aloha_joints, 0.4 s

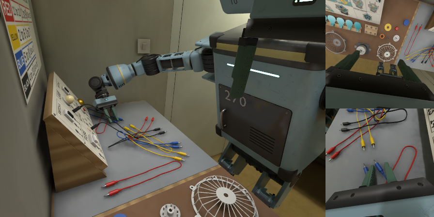R joints 84 63 -85 55 131 -91 -123, 441 -465 16, -21 68 -71, 96 29 0, 27. L joints 148 47 -98 109 122 -101 63, 397 220 370, 0 0 -100, 0 -100 0, 110. Torso joints 463. Base. Camera 621 319 441, -47 -79 -41, -87 48 7
[2.588, 0.818, -1.712, 1.896, 2.128, -1.761, 1.101, 1.00, 1.460, 1.094, -1.488, 0.958, 2.278, -1.594, -2.144, 0.25, 0.463, 0.000, 0.000, 0.000]

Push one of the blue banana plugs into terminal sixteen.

[2.588, 0.817, -1.712, 1.895, 2.128, -1.762, 1.100, 1.00, 1.457, 1.092, -1.488, 0.956, 2.278, -1.592, -2.147, 0.00, 0.463, 0.000, 0.000, 0.000]
